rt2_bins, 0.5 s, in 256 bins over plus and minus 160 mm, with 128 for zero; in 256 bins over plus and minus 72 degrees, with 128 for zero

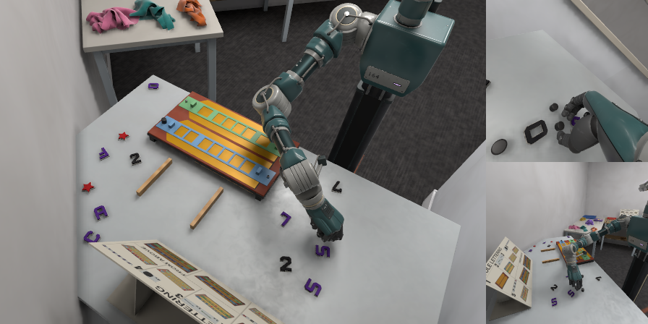R 578 57 -3, 1 -1 -100, 1 100 -1, 28, tips 15 26 124, 23 68 125, 6 68 125, -10 40 66, -22 39 59. Base. Camera 1106 47 886, -54 -27 -79, -52 85 6

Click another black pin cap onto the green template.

0 128 128 118 128 128 128 181 128 128 128 128 128 128 128 128 128 128 128 128 128 128 128 128 128 128
